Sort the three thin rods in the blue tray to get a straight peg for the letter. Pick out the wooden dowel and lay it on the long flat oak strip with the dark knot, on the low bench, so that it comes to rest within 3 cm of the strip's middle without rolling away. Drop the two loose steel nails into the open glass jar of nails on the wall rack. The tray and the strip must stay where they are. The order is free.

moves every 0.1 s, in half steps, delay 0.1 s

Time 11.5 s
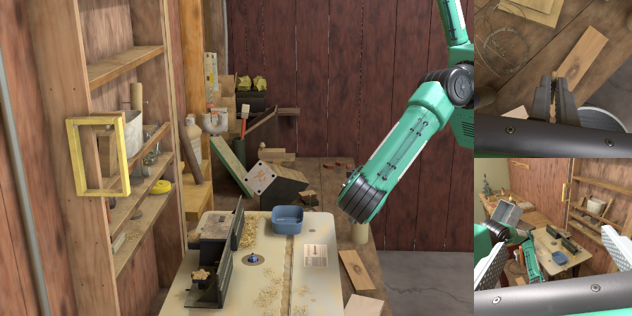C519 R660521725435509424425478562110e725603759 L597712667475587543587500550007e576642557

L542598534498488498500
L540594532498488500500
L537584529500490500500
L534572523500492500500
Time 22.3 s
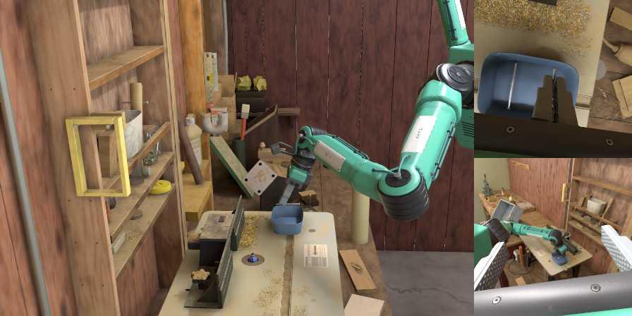C519 R660521725435509424425478562110e725603759 L530667615458591505512500599003e593627529

L504490499
hold
hold
L491488504501502504500
L476476513502502510500
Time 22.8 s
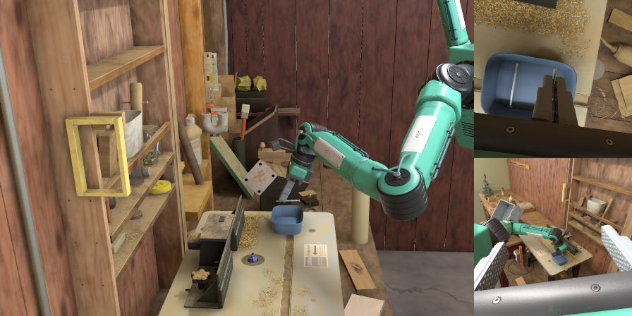C519 R660521725435509424425478562110e725603759 L530665615458591505512500599003e592626529

L458458523503502516500
L443446531504504520500
L428434538505504523500
L423426541506504527500
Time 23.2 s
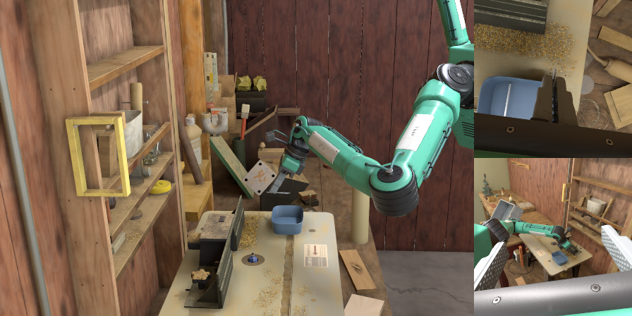C519 R660521725435509424425478562110e725603759 L521658619450586508514499599003e587624532

L419422542506504527500
L419422542506506527500
L419420544506506529500
L421420543506506529500
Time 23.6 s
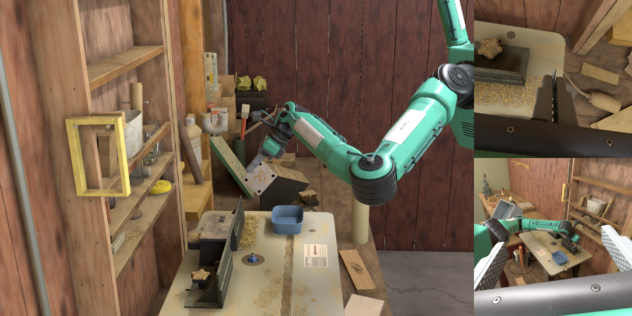C519 R660521725435509424425478562110e725603759 L502641629433573514518499598003e574618540

L421420543506504529500
L421422541506504527500
L421420543506506527500
L421418543506506529500
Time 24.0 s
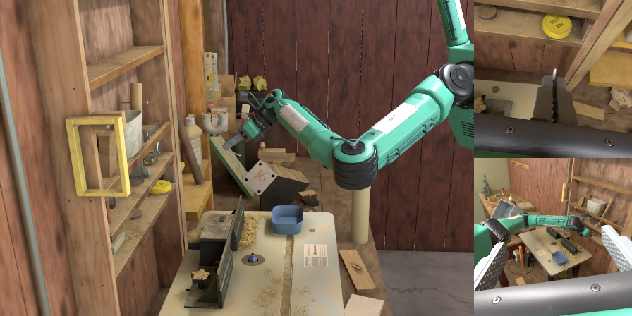C519 R660521725435509424425478562110e725603759 L484625639421558519522499598003e565610547

L423420541506504529500
L425422541506504527500
L432428537505504525500
L443438531505504522500
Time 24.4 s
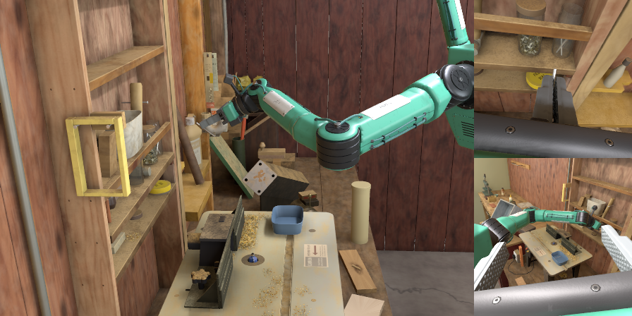C519 R660521725435509424425478562110e725603759 L469611647413543523525500597003e559601552

L460454523503504516500
L476468513504502511500
L491484506
L500494500
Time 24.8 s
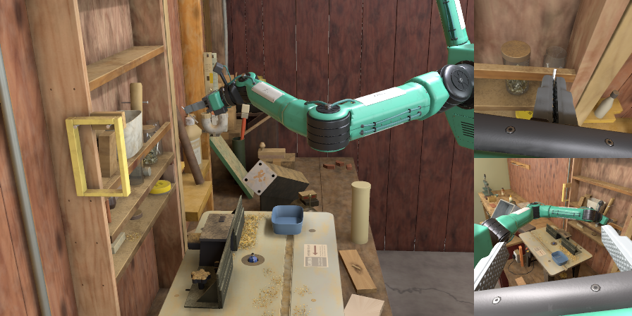C519 R660521725435509424425478562110e725603759 L459602652409531526527500596003e555593557

hold
hold
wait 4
L490492502500500502500
L471490508501500506500
